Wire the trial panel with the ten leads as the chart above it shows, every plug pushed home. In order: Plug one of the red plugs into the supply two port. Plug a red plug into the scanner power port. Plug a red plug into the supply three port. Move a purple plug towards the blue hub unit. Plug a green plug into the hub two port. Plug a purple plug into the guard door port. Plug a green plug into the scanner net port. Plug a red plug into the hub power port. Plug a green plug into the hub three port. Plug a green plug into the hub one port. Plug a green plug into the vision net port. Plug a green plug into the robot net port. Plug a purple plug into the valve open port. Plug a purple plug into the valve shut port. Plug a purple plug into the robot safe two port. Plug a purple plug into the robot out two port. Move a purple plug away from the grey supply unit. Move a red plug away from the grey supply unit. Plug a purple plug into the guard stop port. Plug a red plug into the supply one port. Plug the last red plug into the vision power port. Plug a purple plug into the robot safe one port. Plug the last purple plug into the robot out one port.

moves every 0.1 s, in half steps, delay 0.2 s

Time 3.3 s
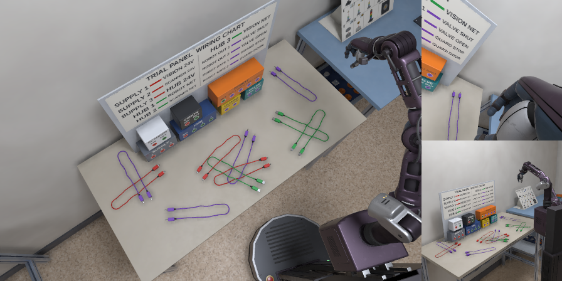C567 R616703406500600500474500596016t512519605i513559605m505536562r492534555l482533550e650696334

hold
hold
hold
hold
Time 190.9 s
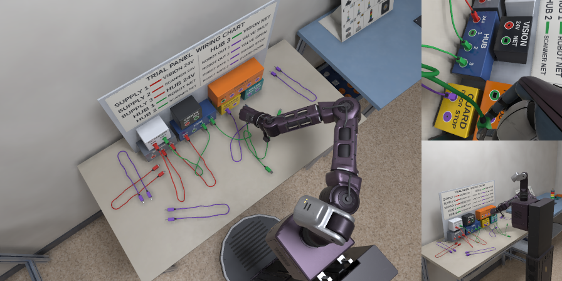C567 R533788400503566575400499505004t513526604i514548606m505538552r492535547l482535543e614727370

R411538441498460501500e441526509
R411548446499460503500e437534509
R412552448501460502500
R411558452501460502500
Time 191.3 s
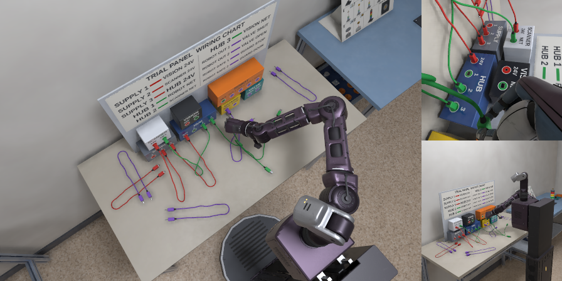C567 R515794389484567573402499479004t513526604i514548606m505538552r492535547l482535543e602731371

R412562460501460502500
R418566473498464501500
R424570483498466501500
R438568495500474500500t503512496r500501499
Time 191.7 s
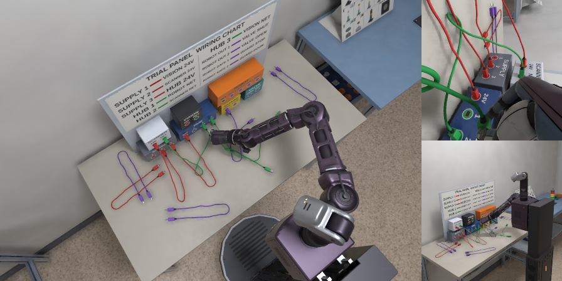C567 R497806381465567566411498455004t513526604i514548606m505538552r492535547l482535543e589740370

R457562507501484502500
R474550515
R486538514
R493520509
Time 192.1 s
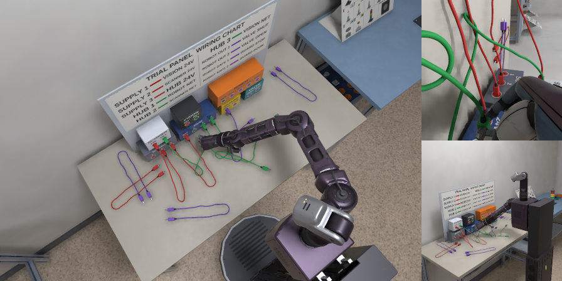C567 R487818381457567560417498444004t514526604i514548606m505538552r492536547l482535543e581752367

hold
R499500498
hold
hold
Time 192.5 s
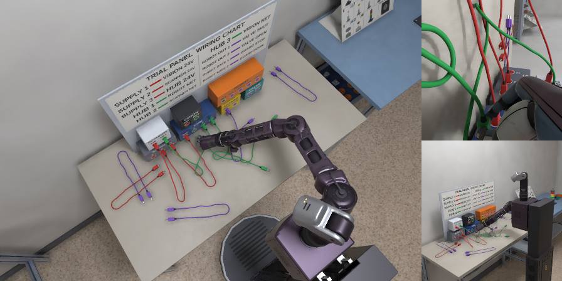C567 R487821383457567561417497444004t514526604i514548606m505538552r492536547l482535543e580755366

R492500507501498497500
R486498519501496497500
R482498525501496497500
R482498525501496497500
R485498521
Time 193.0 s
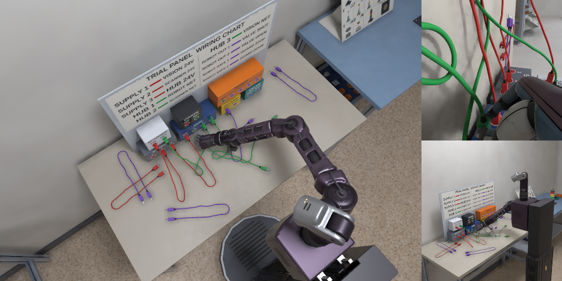C567 R485821385457567560418499443004t514526604i514548606m505538552r492536547l482535543e577754365

R487496516502498499500
R491498510502498499500
R494498507503496497500
R495498504
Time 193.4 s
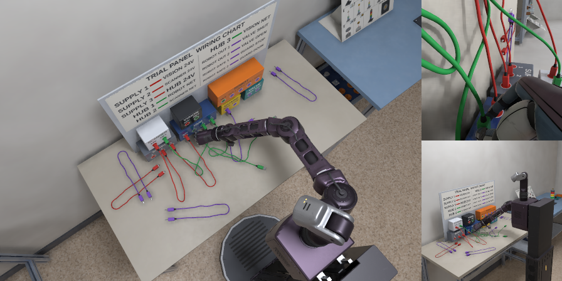C567 R482821389456567560419500441004t514526604i514548606m505538552r492536547l482535543e573754364

hold
Rt499511497
hold
hold
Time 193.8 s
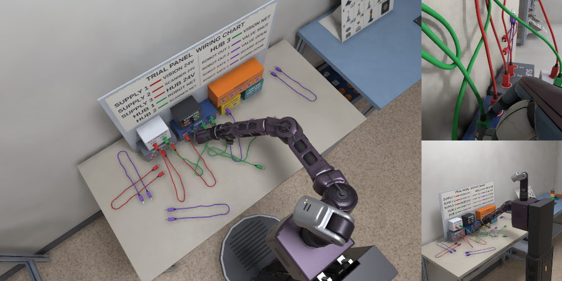C567 R482821390456567560420501440004t515527604i514548606m505538552r492536547l482535543e572753363

R496500506502498499500t500518493i502482492m500499501
R492500512503496497500t501524490i504477488
R489502515506494493500t501524490i502476488
R487500516507492491500
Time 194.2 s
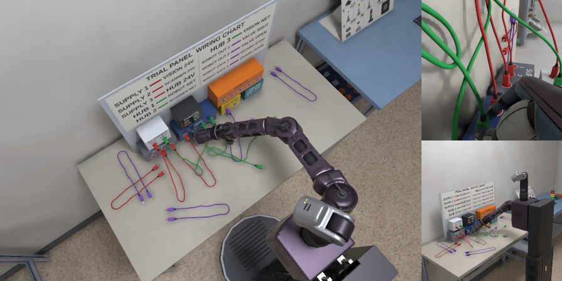C567 R482821390456567560421502439004t515526604i516548606m505538553r492536547l482535543e571753363

R488500518506492493500m500501499
R487498521506494493500
hold
hold
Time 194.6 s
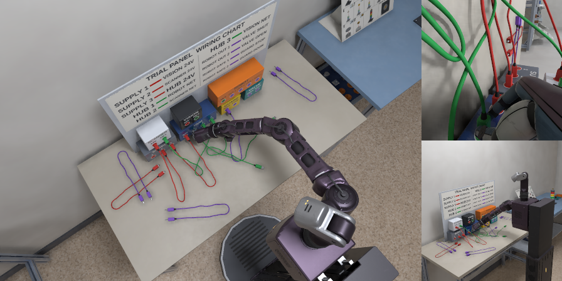C567 R480821392456567559424507435002t516527604i514548606m505538553r492536547l482535543e567752362

Rt497522491i505476488
hold
Rt496522490i505476487
R495500509t497512496i502487495
R498500505t500501500i500500501
R500500500t500498500i500502500
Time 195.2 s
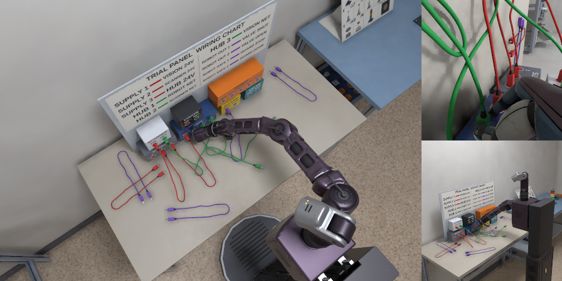C567 R480821392456567559425510434003t517528604i513547605m505538552r492536547l482535543e566751361

R504502494t500496500i500503499
R505498491t499490500i500511498m500500502r500500501l500500501
R505494491t497491501i499512499m500498504r500498505l500499503
R504486490t496496501i499508500m500497505r500499504
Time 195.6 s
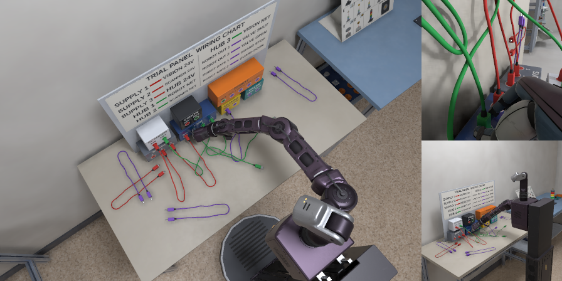C567 R480821392456567560425510435008t517524604i513551605m505538552r492536547l482535543e567750362

R509478485i500501500m500499506l500499504
R513468479m500500505r500500502l500499503
R517460474t499501500m500501504l501499503
R517462474m500500502r500500502
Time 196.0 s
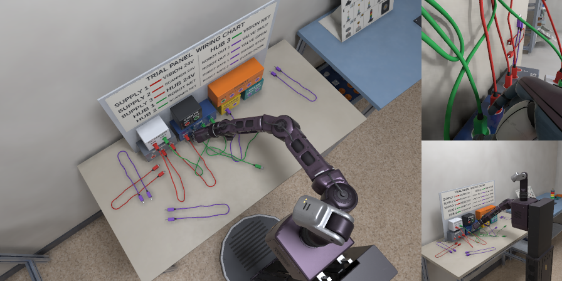C567 R481819391456567560425510435018t514518605i512561605m505536558r492534551l482534547e568748364

R514468477r500500502
R508480484m500500501l500500501
Rr500500502
hold
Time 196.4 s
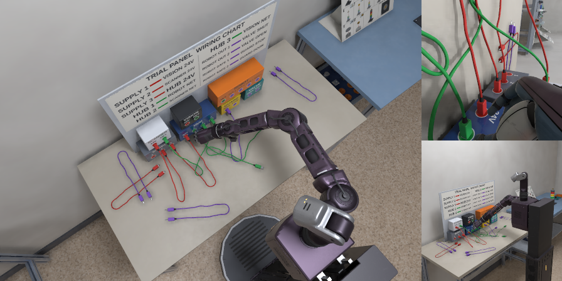C567 R485812387456567560425510435017t513519605i513560605m505536562r492534554l482533549e573739367

hold
B500502496
B501510486
B502521472
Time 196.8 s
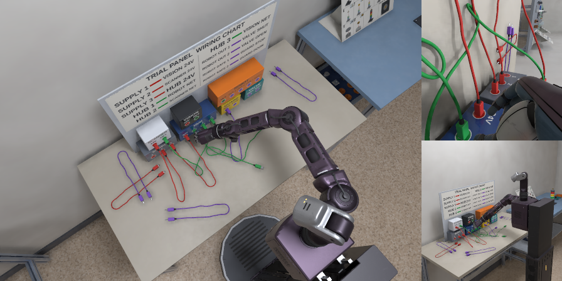C567 R485811386456567560425510435017t513519605i513560605m505536562r492534555l482533550e573738367

B504532457
B505540446
B507548435
B508553428
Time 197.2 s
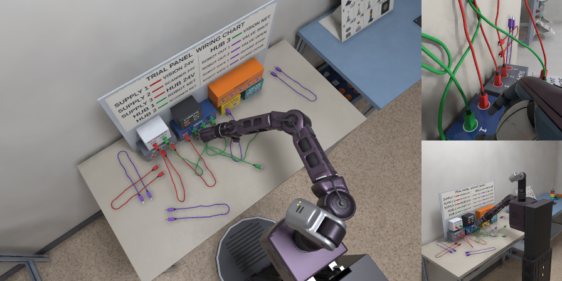C567 R490811390464567565418510444017t513519605i513560605m505536562r492534555l482533550e575738361

B508555425
B508554425
B508552429
R502500499 B507547436
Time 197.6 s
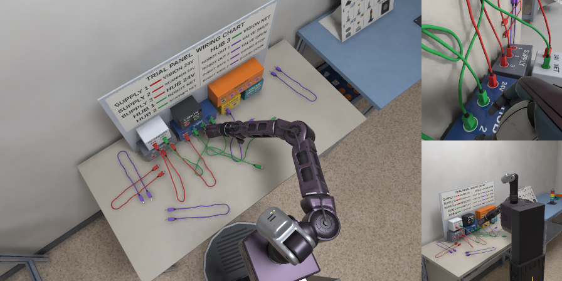C567 R498811395476567570409510460017t513519605i513560605m505536562r492534555l482533550e576738352

B505541444
B504532456
B502521471
B501510486
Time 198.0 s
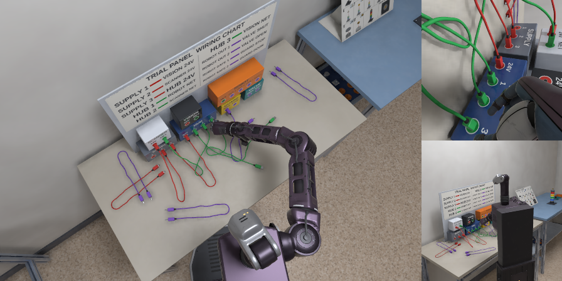C567 R508811398490567574403510478017t513519605i513560605m505536562r492534555l482533550e576738340

hold
hold
hold
hold
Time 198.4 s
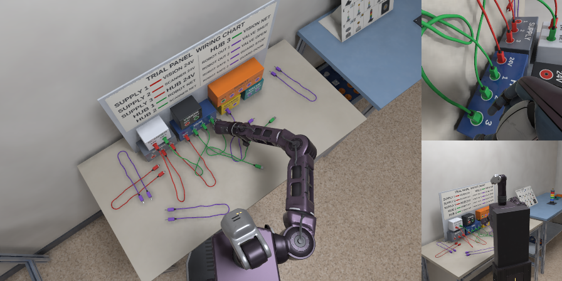C567 R509811399492567574402510481017t513519605i513560605m505536562r492534555l482533550e576738338

hold
hold
hold
R501498493499504503500
